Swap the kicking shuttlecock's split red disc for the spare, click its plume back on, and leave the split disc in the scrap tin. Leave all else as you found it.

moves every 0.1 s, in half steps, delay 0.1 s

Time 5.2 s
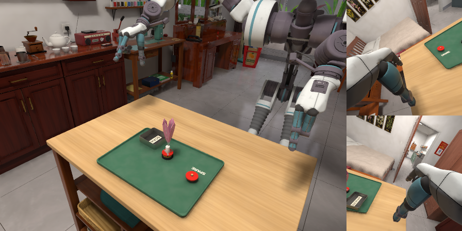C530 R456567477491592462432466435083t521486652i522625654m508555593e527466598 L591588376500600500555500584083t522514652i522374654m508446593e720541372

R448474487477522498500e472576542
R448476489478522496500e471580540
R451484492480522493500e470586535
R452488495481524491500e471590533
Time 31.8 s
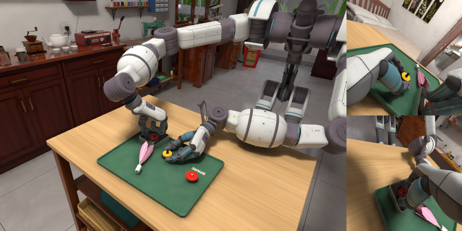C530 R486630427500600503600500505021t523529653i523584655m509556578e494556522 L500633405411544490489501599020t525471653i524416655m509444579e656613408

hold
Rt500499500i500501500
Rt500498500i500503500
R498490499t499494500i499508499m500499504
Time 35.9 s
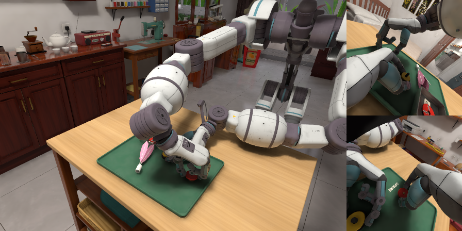C530 R521629375506598516597498476019t521529652i523583654m509554590e519560473 L500633405411544490489501599020t525471653i524416655m509444578e656613408

R494458501500498500500t507547482i508456480m500500496e489474505
R482458507501488498500i507455479m500500496e502468494
R467464515501478498500m500500496e513474479
R454470519501468498500
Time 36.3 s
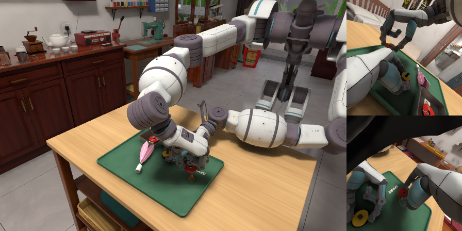C530 R519621377506598516598498481018t518530652i524583654m509554585e518555474 L500633405411544490489501599020t525471653i523416655m509444578e656613408

R448476524500464500500t510547481m500500496
R450480528500462500500
R454486533502462501500
R462490539503462500500i508456480m500501498
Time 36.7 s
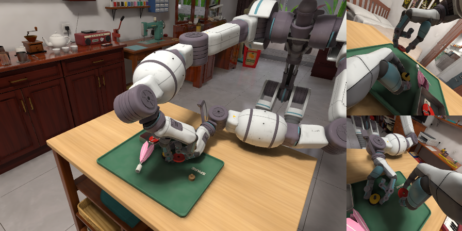C530 R509615382502599516600497506018t519530652i524583654m509554581e522552468 L500633405411544490489501599020t525471653i524416655m509444578e656613408

R469494546503462500500
R475500554502464501500
R482504559502464501500e457490548
R486508559502464501500e457490548
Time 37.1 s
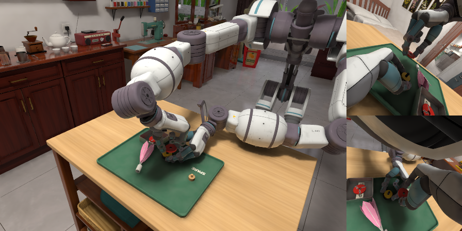C530 R503614392497599516595498532019t520530653i523583654m509555579e520550470 L500633405411544490489501599020t525471653i524416655m509444578e656613408

R489512552503466500500t510547481m500501499e468494544
R493528537503478500500e480506527
R495536521501488498500
R496538509
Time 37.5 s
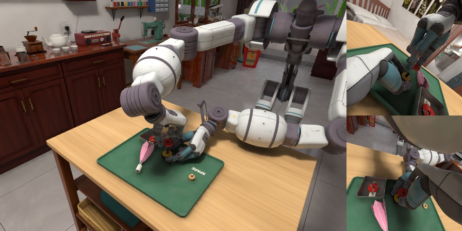C530 R501618402493598516586498550020t524529653i523583654m509556578e513549479 L500633405411544490489501599020t525471653i523416655m509444578e656613408

R498534503
R498520499
Rt504547481
hold
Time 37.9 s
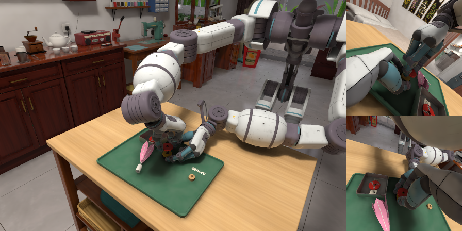C530 R501623403493599516586497552020t524529653i523583654m509556578e513552480 L500633405411544490489501599020t525471653i523416655m509444578e656613408

hold
R500508497
R501512496
R500514497
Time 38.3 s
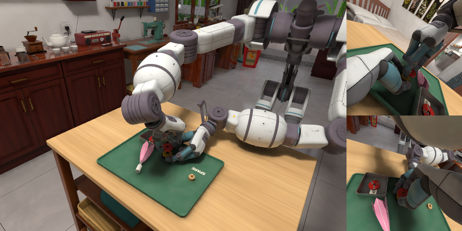C530 R501623403493599516586497551020t523529653i523583654m509556578e513552480 L500633405411544490489501599020t525471653i524416655m509444578e656613408

R498514499
R498516499
R498514499
hold
